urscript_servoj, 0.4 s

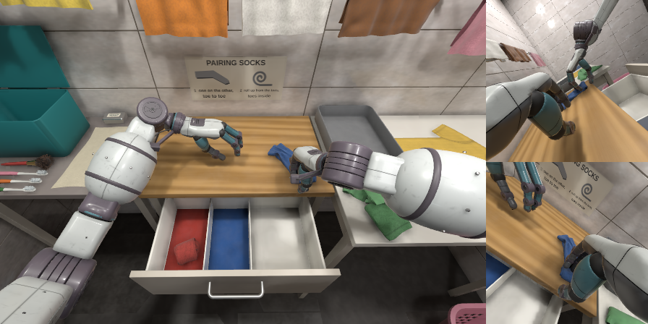R joints 80 59 -74 129 29 -72 69, 624 -174 865, 7 0 -100, 99 9 7, 43, tips 21 27 153, 30 90 155, 6 91 155. L joints 58 24 -22 91 94 -80 -61, 707 47 899, 0 -50 -86, 0 86 -50, 36, tips 21 -30 153, 30 -86 154, 6 -86 154. Torso joints 453. Base. Head 0 48. Camera 208 0 1408, 67 0 -74, 0 -100 0
servoj([1.3915, 1.0258, -1.2931, 2.2495, 0.4995, -1.2553, 1.2040]) # right
rq_move(162) # right
set_thumb([0.021, 0.027, 0.153]) # right
set_index([0.030, 0.090, 0.155]) # right
set_middle([0.006, 0.091, 0.155]) # right
servoj([1.0055, 0.4214, -0.3790, 1.5850, 1.6426, -1.3940, -1.0680]) # left
rq_move(178) # left
set_thumb([0.021, -0.030, 0.153]) # left
set_index([0.030, -0.086, 0.154]) # left
set_middle([0.006, -0.086, 0.154]) # left
set_torso([0.453])
set_base([0.000, 0.000, 0.0000])
set_head([-0.0003, 0.8366])

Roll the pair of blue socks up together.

servoj([1.3397, 1.0395, -1.2948, 2.3129, 0.3814, -1.2868, 1.2910]) # right
rq_move(164) # right
set_thumb([0.021, 0.026, 0.153]) # right
set_middle([0.006, 0.090, 0.155]) # right
set_thumb([0.021, -0.029, 0.153]) # left
set_middle([0.006, -0.086, 0.155]) # left
set_base([0.000, 0.000, -0.0002])
set_head([-0.0003, 0.8347])
